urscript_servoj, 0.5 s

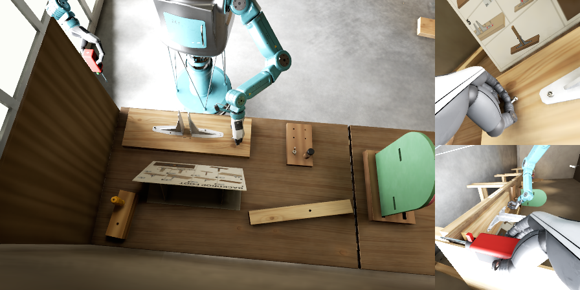R joints 67 92 -51 119 128 -50 -98, 450 -311 262, 68 14 -72, -18 98 1, 36, tips 16 19 124, 21 70 125, 4 71 125. L joints 41 50 -39 102 25 -81 63, 545 359 34, 0 0 -100, -88 -48 0, 0, tips 17 -38 106, 19 -52 108, 7 -44 67. Torso joints 289. Base. Camera 1032 396 1294, -32 -8 -94, -27 96 1
servoj([1.1671, 1.6059, -0.8864, 2.0832, 2.2305, -0.8733, -1.7143]) # right
rq_move(160) # right
set_thumb([0.016, 0.019, 0.124]) # right
set_index([0.021, 0.070, 0.125]) # right
set_middle([0.004, 0.071, 0.125]) # right
servoj([0.7181, 0.8649, -0.6756, 1.7837, 0.4391, -1.4118, 1.0983]) # left
rq_move(255) # left
set_thumb([0.017, -0.038, 0.106]) # left
set_index([0.019, -0.052, 0.108]) # left
set_middle([0.007, -0.044, 0.067]) # left
set_torso([0.289])
set_base([0.000, 0.000, 0.0000])

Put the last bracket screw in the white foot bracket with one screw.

servoj([1.1681, 1.6070, -0.8850, 2.0843, 2.2310, -0.8745, -1.7129]) # right
rq_move(199) # right
set_thumb([0.018, 0.052, 0.114]) # right
set_index([0.020, 0.048, 0.118]) # right
set_middle([0.005, 0.060, 0.122]) # right
servoj([0.7048, 0.9650, -0.6663, 1.7750, 0.6285, -1.1861, 0.7919]) # left
set_thumb([0.018, -0.041, 0.105]) # left
set_index([0.020, -0.049, 0.106]) # left
set_middle([0.007, -0.044, 0.065]) # left
